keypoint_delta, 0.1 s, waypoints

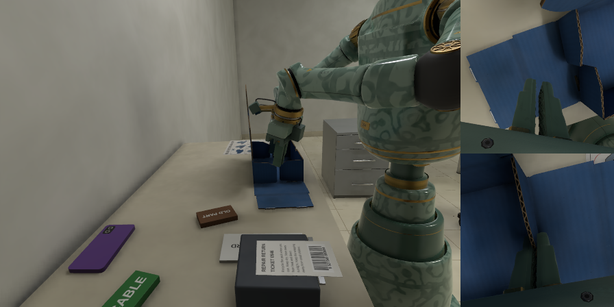R 134 312 990, -26 97 1, 4 0 100, 2. L 111 247 685, -15 96 23, 57 -11 82, 6. Base. Camera 349, -2 30 95, 100 7 0

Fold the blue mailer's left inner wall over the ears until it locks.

R500501500500500505500500496 L498513450487491517500494524 B500500500
